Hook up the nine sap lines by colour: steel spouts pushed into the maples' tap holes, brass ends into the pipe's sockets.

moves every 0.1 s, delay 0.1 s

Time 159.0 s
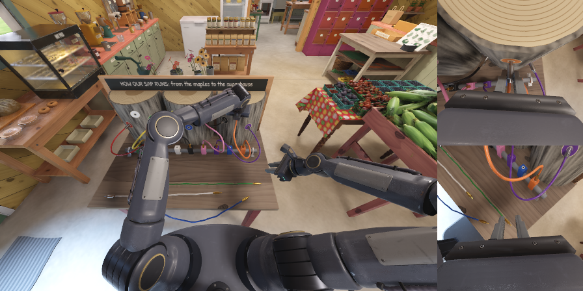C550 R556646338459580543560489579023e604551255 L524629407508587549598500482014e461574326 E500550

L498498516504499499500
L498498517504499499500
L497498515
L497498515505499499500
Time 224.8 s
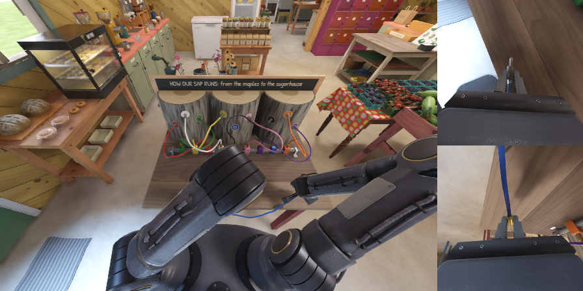C550 R604679323539588526455493589012e600555284 L477679317451583526547501588014e503556279 E500550

R496491505509512513500 L509486509499509500500
R496490504509512513500 L509488508499509500500
R496491504508512513500 L509488508499508499500
R496491505508512513500 L509487509499509499500
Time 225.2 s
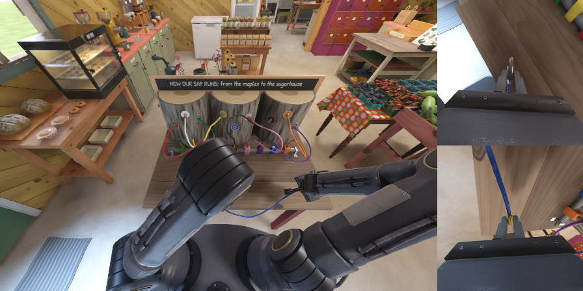C550 R602675326527591532473475593012e599551276 L481673321454583530558502582014e497551278 E500550

R496490506508512513500e501496483 L509488509499509499500
R496490505508511513500e505499481 L510488508499509500500
R496490505508511513500e507501481 L510488508500509500500
R496490506508512513500e508502481 L510488508500509499500
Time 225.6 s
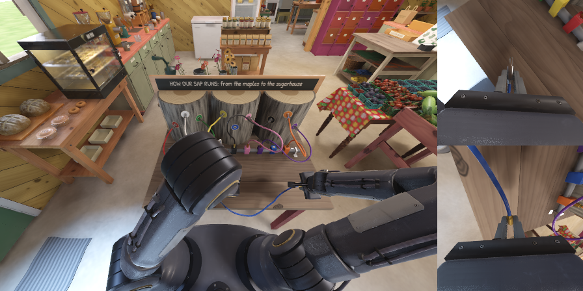C550 R601672328516591538496462592012e599549269 L485668325459584534568503574014e492547277 E500550

R496490506508512513500e508503481 L510488508499508499500
R496490506509512514500e508504481 L510488509499508499500
R496490506508512514500e509505481 L511489509499509499500
R496490506508511513500e510507481 L511489508499509499500
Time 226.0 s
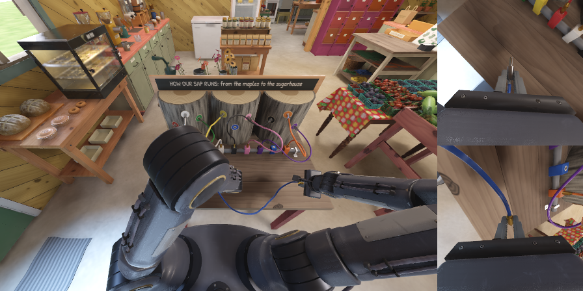C550 R600668331506588547520453586012e602550262 L490663329464585538576503564014e488544277 E500550

R496490506508511513500e510508482 L512489508500509499500
R495490506507511514500e510509483 L513488510500509499500
R495490507507511515500e510509484 L515488511500510499500
R495490508507510515500e508508486 L515488511499510499500
